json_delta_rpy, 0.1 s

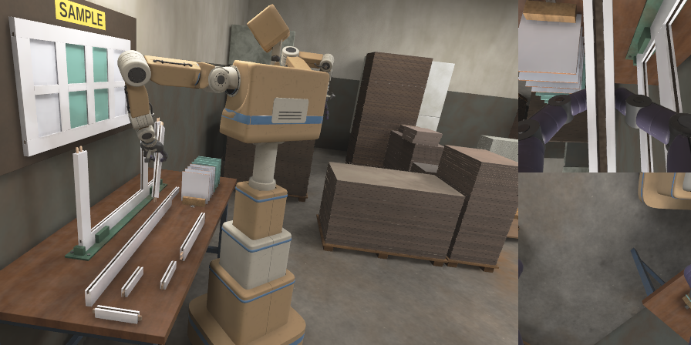R 171 -497 1227, 0 0 -100, 0 100 0, 126, tips 0 -74 146, 0 74 147. L 286 392 1012, 54 -45 -71, 59 81 -6, 11, tips 0 13 145, 0 -15 146. Base. Camera -1102 928 1453, 74 -60 -30, -60 -79 11

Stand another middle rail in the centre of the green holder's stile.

{"right": {"position": {"x": -0.4, "y": -0.2, "z": 0.0}}, "left": {"position": {"x": 6.0, "y": 4.0, "z": -2.4}, "rotation": {"roll": -1.6, "pitch": -2.6, "yaw": -0.5}, "grip": 0.00}}
